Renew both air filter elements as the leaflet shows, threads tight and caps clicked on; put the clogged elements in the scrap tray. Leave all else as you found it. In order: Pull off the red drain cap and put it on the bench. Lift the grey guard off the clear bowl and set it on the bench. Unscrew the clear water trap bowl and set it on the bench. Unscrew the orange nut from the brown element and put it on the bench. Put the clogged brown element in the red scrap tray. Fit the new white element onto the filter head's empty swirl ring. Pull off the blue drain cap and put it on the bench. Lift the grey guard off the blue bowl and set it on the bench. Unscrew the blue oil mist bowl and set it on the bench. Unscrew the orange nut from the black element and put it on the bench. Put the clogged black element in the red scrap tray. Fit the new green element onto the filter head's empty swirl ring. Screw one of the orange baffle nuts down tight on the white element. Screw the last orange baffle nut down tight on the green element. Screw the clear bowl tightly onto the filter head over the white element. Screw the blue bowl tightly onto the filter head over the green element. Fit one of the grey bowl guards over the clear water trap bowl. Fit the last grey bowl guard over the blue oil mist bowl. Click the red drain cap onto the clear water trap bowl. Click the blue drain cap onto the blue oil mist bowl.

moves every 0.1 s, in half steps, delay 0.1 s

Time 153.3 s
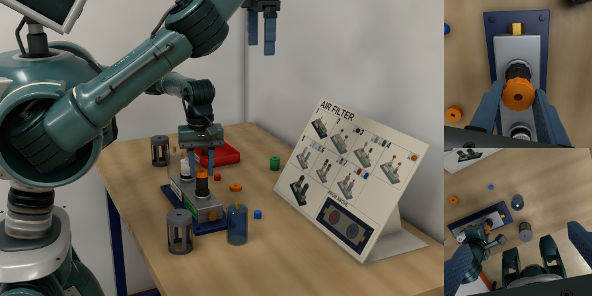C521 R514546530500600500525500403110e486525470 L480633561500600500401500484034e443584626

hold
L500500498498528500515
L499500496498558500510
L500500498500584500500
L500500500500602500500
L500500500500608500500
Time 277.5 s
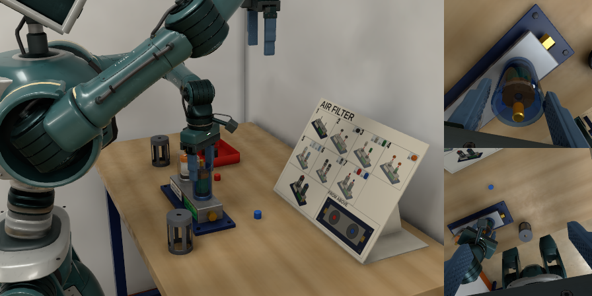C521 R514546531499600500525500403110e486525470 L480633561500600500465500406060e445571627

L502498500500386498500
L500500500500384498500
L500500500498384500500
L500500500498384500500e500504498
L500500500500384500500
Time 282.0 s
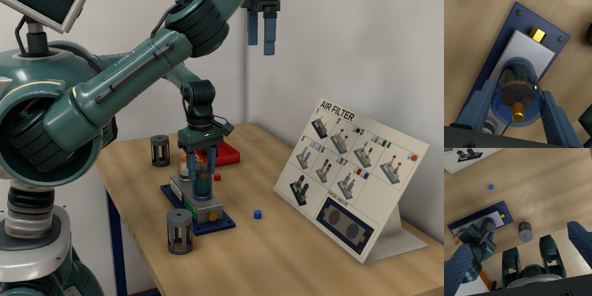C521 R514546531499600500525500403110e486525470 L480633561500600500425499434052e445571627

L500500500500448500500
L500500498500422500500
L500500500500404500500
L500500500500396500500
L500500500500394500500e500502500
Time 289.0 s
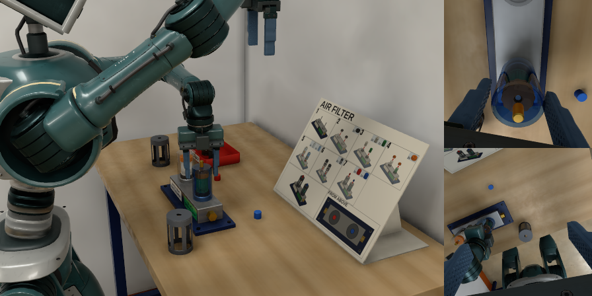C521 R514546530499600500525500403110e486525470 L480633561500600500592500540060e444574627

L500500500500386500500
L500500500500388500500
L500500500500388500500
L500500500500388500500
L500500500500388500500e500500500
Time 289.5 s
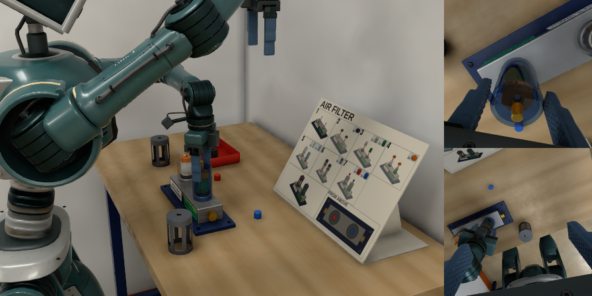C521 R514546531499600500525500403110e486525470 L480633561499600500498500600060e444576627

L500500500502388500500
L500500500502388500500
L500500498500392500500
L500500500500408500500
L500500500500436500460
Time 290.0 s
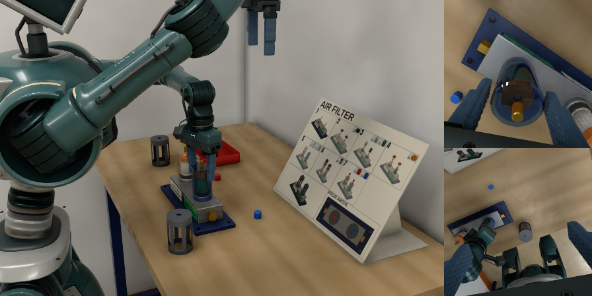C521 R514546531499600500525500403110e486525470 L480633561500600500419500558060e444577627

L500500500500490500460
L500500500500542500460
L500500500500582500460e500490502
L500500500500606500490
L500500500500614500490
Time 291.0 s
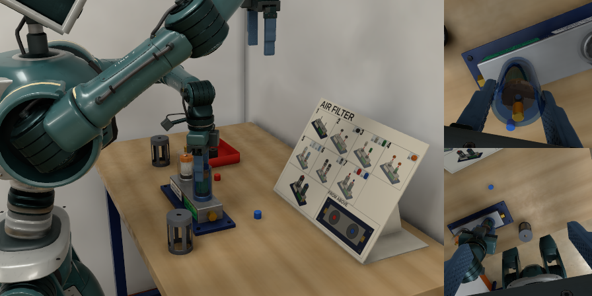C521 R514546531499600500525500403110e486525470 L480633561500600500538500593050e445575627

L500500502500616500500
L500500502500614500500
L500500502500614500500
L500500502500616500500e502490498
L500500502500616500500
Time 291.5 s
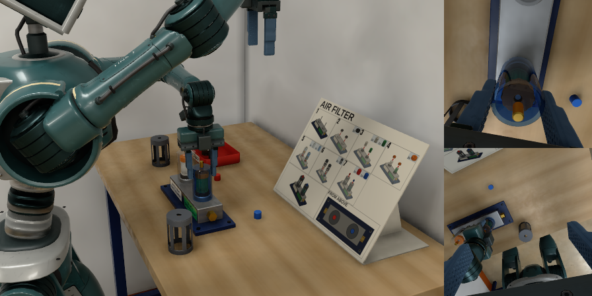C521 R514546530499600500525500403110e486525470 L480633561500600500600500509050e445573627

L500500502500616500500
L500500502500614500500
L500500502502614500500
L500500502502614500500e502490500
L500500502502612500500
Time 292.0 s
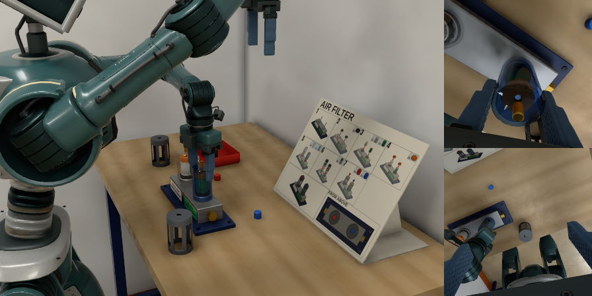C521 R514546530499600500524500403110e486525470 L480633561500600499544500410050e445572627

L500500502502596500500
L500500502502574500500
L500500502502560500500
L498500500500552502500
L496500503500532502500
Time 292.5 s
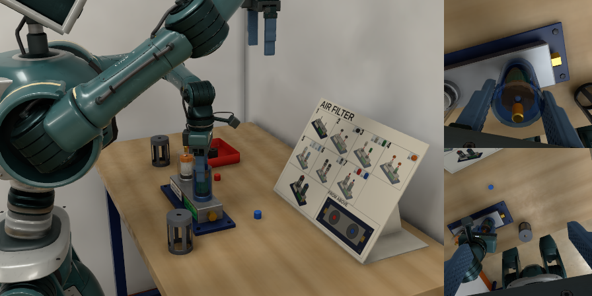C521 R514546530499600500525500403110e486525470 L480633561500600500483500401051e445571627

L498500502500514500500
hold
hold
L498500502500502500514
hold
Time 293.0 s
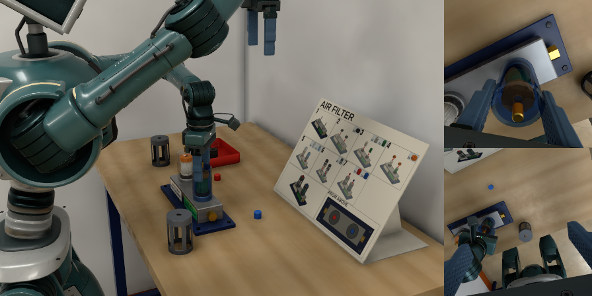C521 R514546530499600500525500403110e486525470 L480633561500600500474500403054e445571627

hold
hold
L500490498500494500500
L500474498500482500500
L500454500500468500500
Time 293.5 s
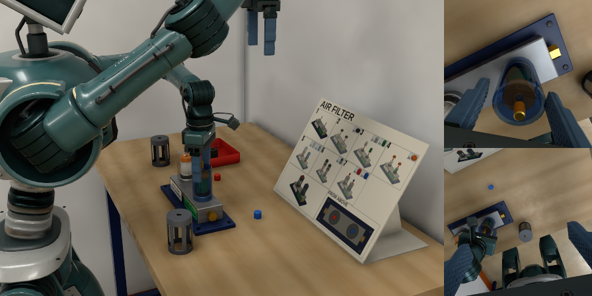C521 R514546531499600500525500403110e486525470 L480631561500600500480500402064e445570627

L500438500500456500500e500462498
L494436515500450500525e485462510
L483444541500448500500
L469464571500448500500
L457484599500448502500
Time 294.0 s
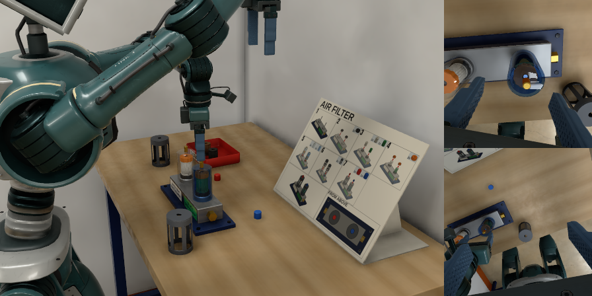C521 R514546530499600500525500403110e486525470 L477617567500600500521500402084e436563633

L451498614500448502500
L449508616500450500500
L449516616502450500500
L449518616502448502500
L447522616500448502500
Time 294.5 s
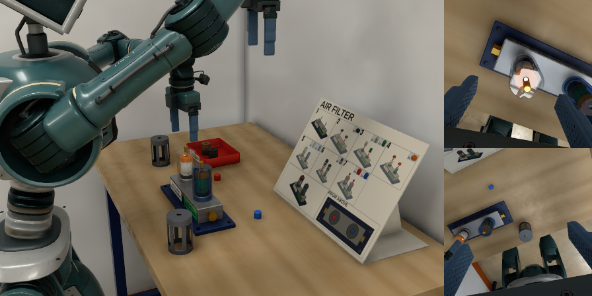C521 R514546531499600500525500403110e486525470 L462618601500600500569500428089e401567644

L448524618502448500500
L448526618502446500500
L447528616500446502500
L447532614500446502500
Re500500500 L448534610500448500500e439506482
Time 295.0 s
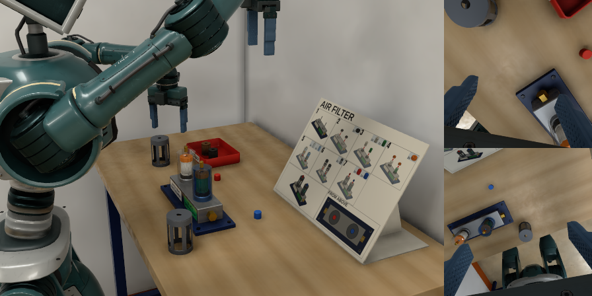C521 R514546531499600500525500403110e486525470 L449625631499600500594501466089e374568641

L455532597502450500500e456506486
L466526577502448500500e472504488
L475522554502454500500
L488516532502464500500
L492512517500476500500
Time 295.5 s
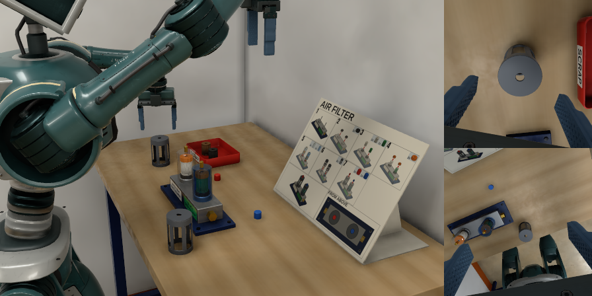C521 R514546531499600500525500403110e486525470 L439632652500600500599500512089e366569639

L499504506500490500500
L500500500
hold
hold
L501516496500500500486
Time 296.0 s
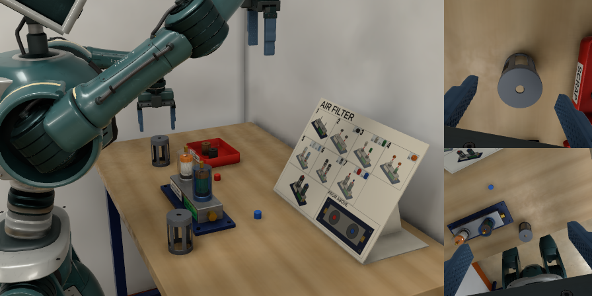C521 R514546531499600500525500403110e486525470 L439633653499600500598501520089e366569639

L505534493
L507546493
L505552493
L503542495
L500528498
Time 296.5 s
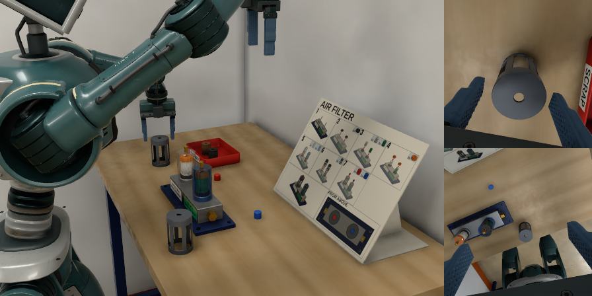C521 R514546531500600500525500403110e486525470 L440644652499600500598501520075e370569640

L500512500
hold
hold
L500500500500500500460
L500500500500500500460
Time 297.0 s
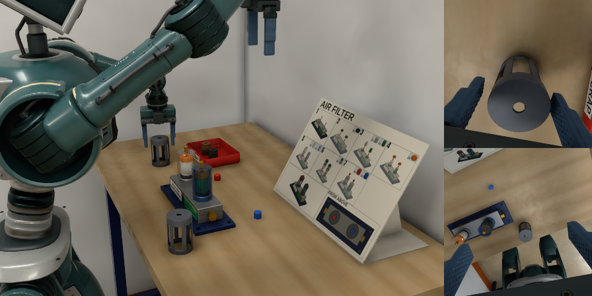C521 R514546531499600500525500403110e486525470 L440647652499600500598501520072e370569640

L500500500500500500460
L500500500500500500460
L500500500500500500490
L500500500500500500490
L500500500500500500490
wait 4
L502486498
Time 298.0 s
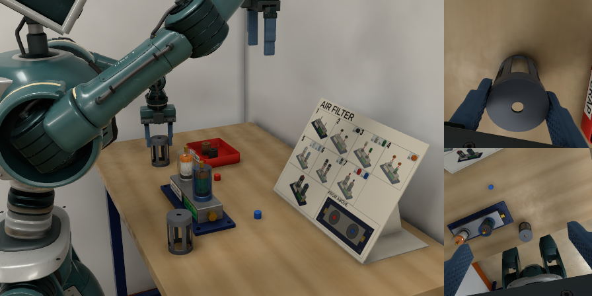C521 R514546531499600500525500403110e486525470 L440646652499600500598501520059e370569640

L503466494
L511442474
L520424455
L528418438
L534418427500502502500
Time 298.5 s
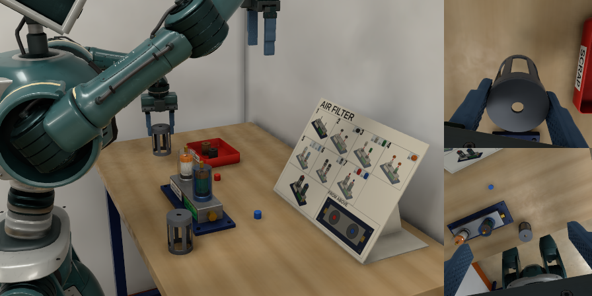C521 R514546531499600500525500403110e486525470 L445628640500600500598500520059e370568640

L536420420
L537424416500500500500
L539428414
L538430412
Re500500498 L540436408e584480511
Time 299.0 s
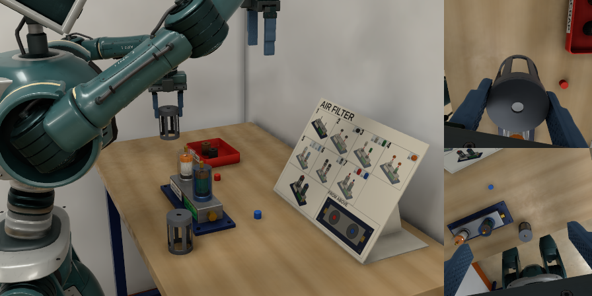C521 R514546531500600500525500403110e486525470 L454609619499600501598500519059e385567644

L542442405500502500500
L543450403
L541464402
L537492414
L528520436
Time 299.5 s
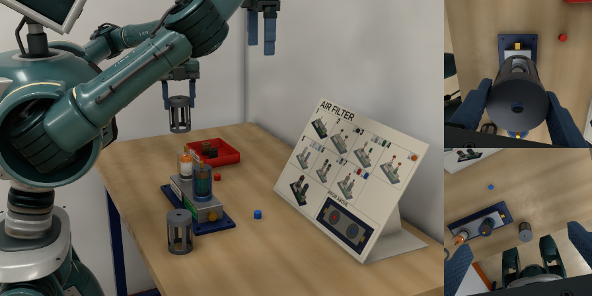C521 R514546530499600500525500403110e486525470 L465599594499600502598500519059e412560642

L515544464
L508552485498500498500
L501542496e494508503
L500526500
L500512502
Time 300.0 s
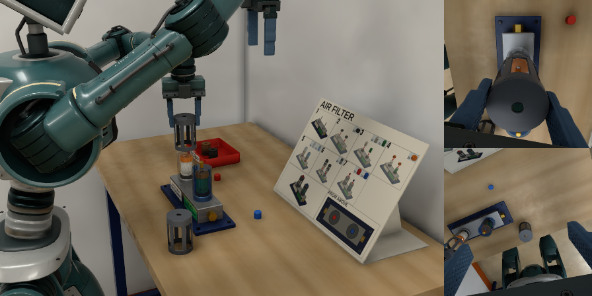C521 R514546531499600500525500403110e486525470 L468609588500600501598500519059e416562642

hold
hold
hold
L500502500
L500504498
L500508498
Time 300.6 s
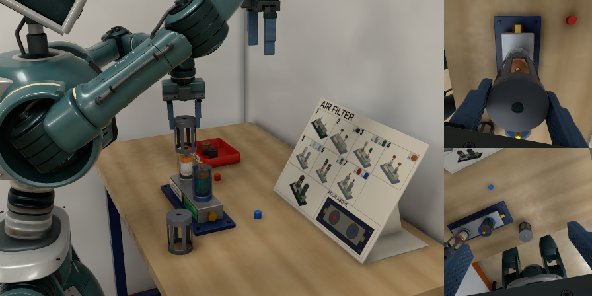C521 R514546531499600500525500403110e486525470 L468610588500600501598500519059e416562642

L500508500
L500508500
L500508500
L500506500
L500504500
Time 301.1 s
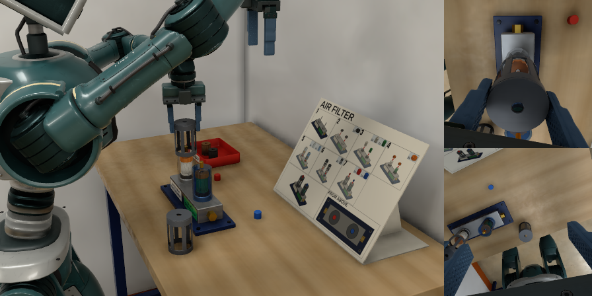C521 R514546531499600500525500403110e486525470 L468612588500600501598500519059e416563642

hold
hold
hold
L500512500
L500528500
L500542500
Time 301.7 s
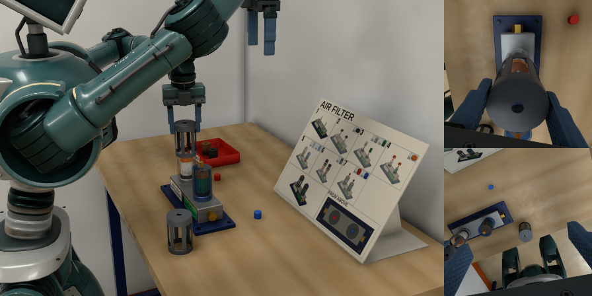C521 R514546531499600500525500403110e486525470 L468616588500600501598500519059e416564642

L500550500
L500552500
L500552500
L500544500
L500536500
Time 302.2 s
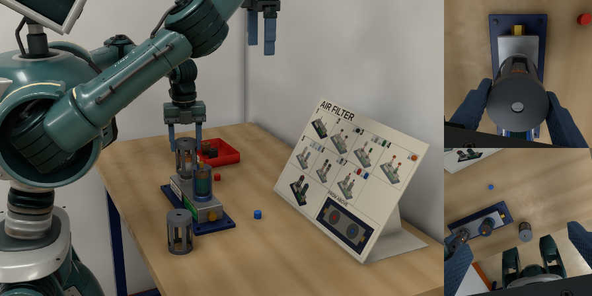C521 R514546531499600500525500403110e486525470 L468628588499600501598500519059e416569642

L500524498
L500514500
hold
L500502500498500500500
hold
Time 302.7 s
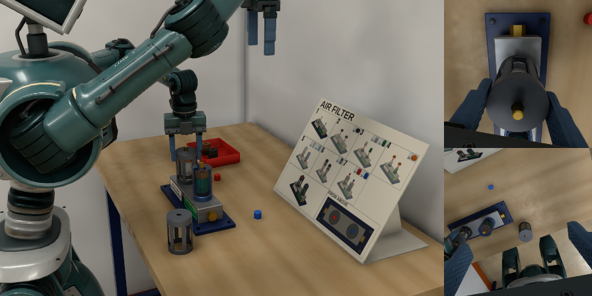C521 R514546531500600500525500403110e486525470 L468633588500600500598500519059e416571642

hold
L500502500500500500514
hold
hold
hold
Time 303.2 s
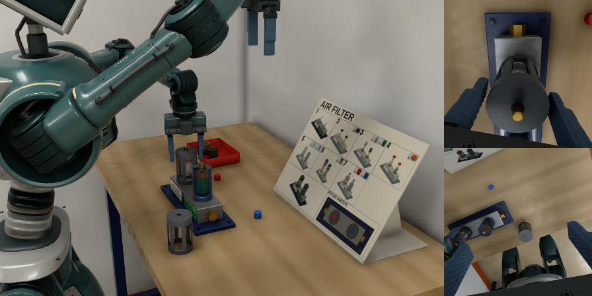C521 R514546531499600500525500403110e486525470 L468633588499600500598501519073e416571642

L500490500500506500500
L500474500500520500500
L500456500500534500500
L500442500500546500500e496474501
L500442486500552500517
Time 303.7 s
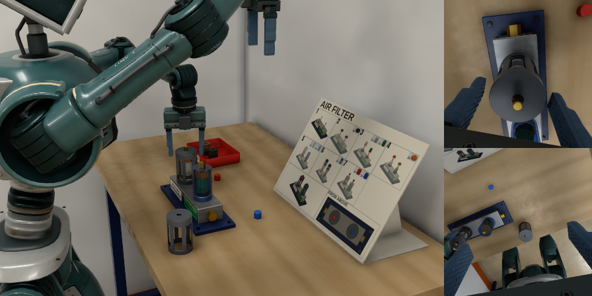C521 R514546531499600500525500403110e486525470 L468626588500600500600500500073e415567642

L501456462500554500500
L501474431500554500500
L503490401500554500500
L502506383500554500500e609490445
L501516377500554500500
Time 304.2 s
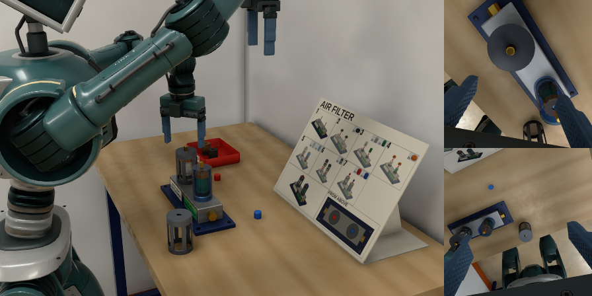C521 R514546531500600500524500403110e486525470 L468618571500600500586500450090e434564634

L502522379500554500500
L503526378498554500500
L502532381498554500500
L502536383498554500500
L502536399498554500500
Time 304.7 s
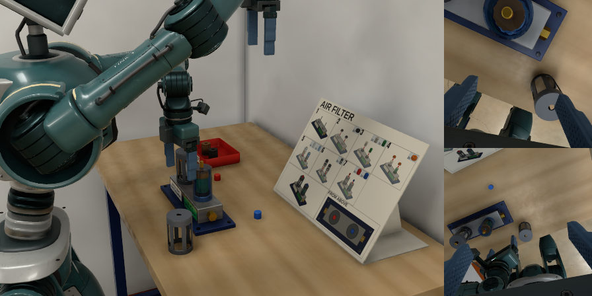C521 R514546531499600500525500403110e486525470 L468626534500600500545500411090e461568609

L502534423498554500500
L501530449498548500500
L500524474500538498500
L501514490500526498500
L499506496
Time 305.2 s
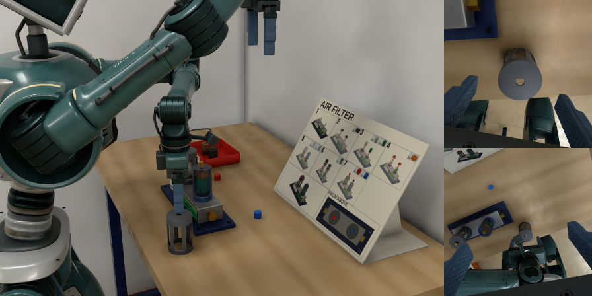C521 R514546531500600500525500403110e486525470 L468633522500600500508500400090e468572596

L500502500
hold
hold
L500516500500500500486
L500534500
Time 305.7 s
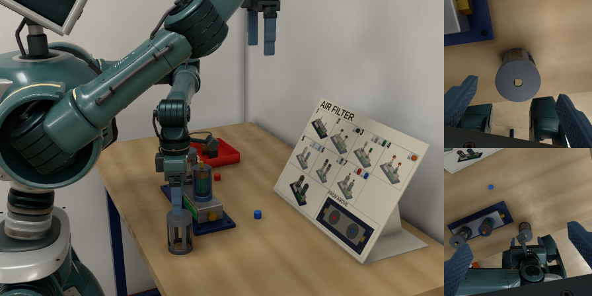C521 R514546531500600500525500403110e486525470 L468636521500600500505500400079e468573596

L500546500
L500552500
L500542500
L500526500
L500512500
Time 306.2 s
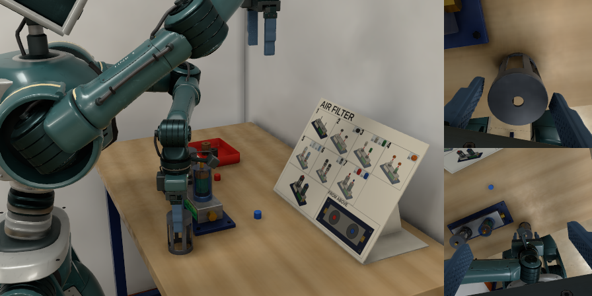C521 R514546531499600500525500403110e486525470 L468646521500600500505500400076e467579596

hold
hold
L500500500500500500460
L500500500500500500460
L500500500500500500460
L500500500500500500460
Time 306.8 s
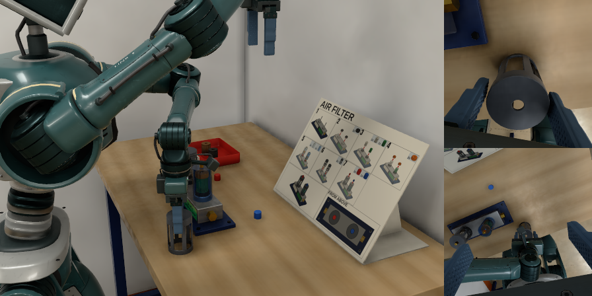C521 R514546531499600500525500403110e486525470 L468646521500600500505500400059e467579595

L500500500500500500490
L500500500500500500490
L500500500500500500490
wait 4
L500484502
L503464508
L508438527e492456527
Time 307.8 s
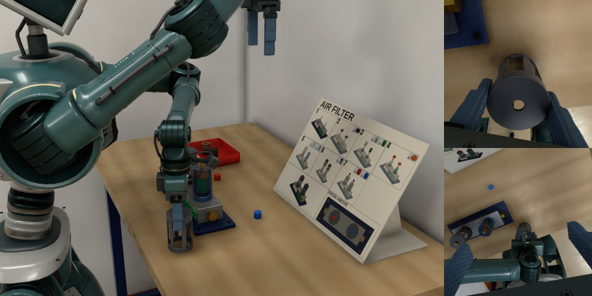C521 R514546530499600500525500403110e486525470 L469641523500600500505500400058e467577597

L513418549
L517408562
L520406570
L520406574
L522406576
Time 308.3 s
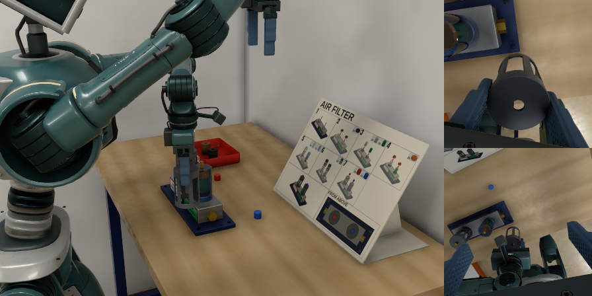C521 R514546531499600500525500403110e486525470 L474615541500600500505500400058e458562613

L523412580
L523424582
L520452574
L518482560
L511516535
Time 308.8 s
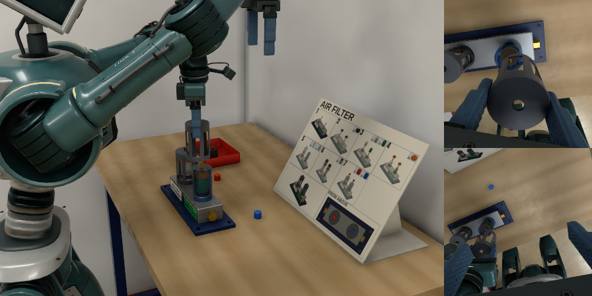C521 R514546531499600500525500403110e486525470 L479602560500600500505500400058e445557626

L504540516
L503540506
L502528502e498506502
L500512500
hold
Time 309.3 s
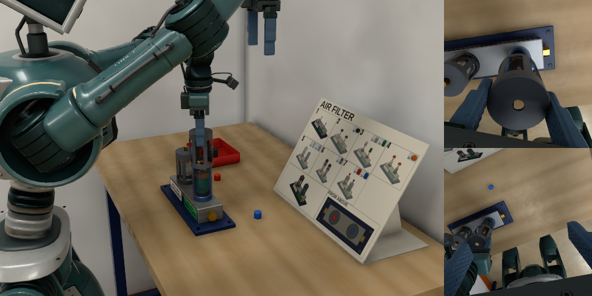C521 R514546531500600500525500403110e486525470 L480610561500600500505500400058e444560627

hold
L500500500
L500504498
L500508498
L500510500
L500508500
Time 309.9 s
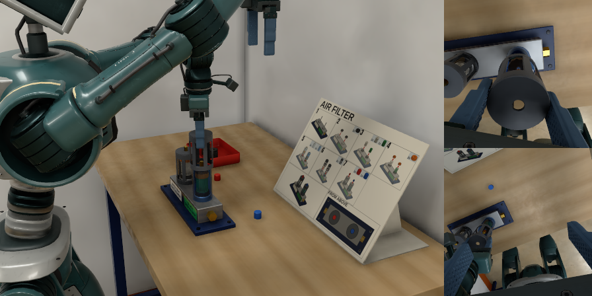C521 R514546531499600500525500403110e486525470 L480611561500600500505500400058e444561627

L500508500
L500508500
L500506500
hold
hold
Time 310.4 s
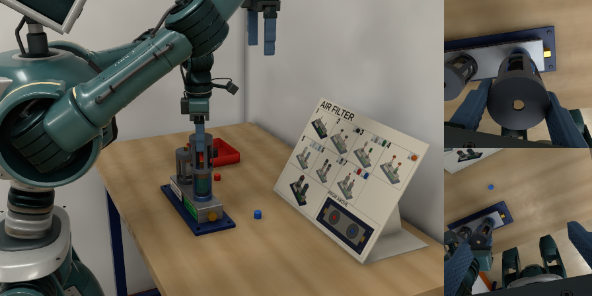C521 R514546531499600500525500403110e486525470 L480613561500600500505500400058e444562627

hold
L500514500
L500528500
L500542500
L500550500
L500552500
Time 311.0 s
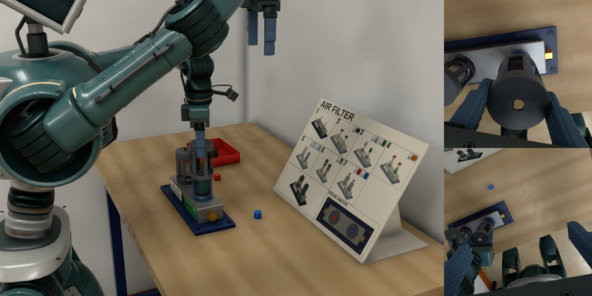C521 R514546531499600500525500403110e486525470 L480620561500600500505500400058e445566627

L500550500
L500544500
L500536500
L500524500
L500514500
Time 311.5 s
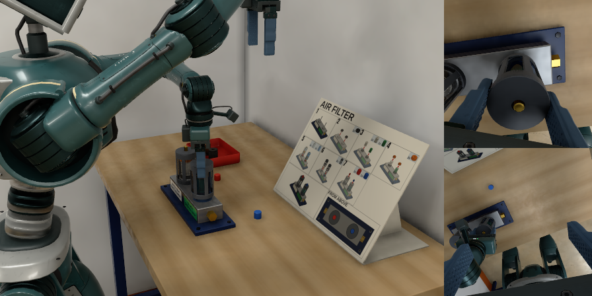C521 R514546531499600500525500403110e486525470 L480632561500600500505500400058e445572627

hold
hold
hold
L500504500500500502514
hold
hold
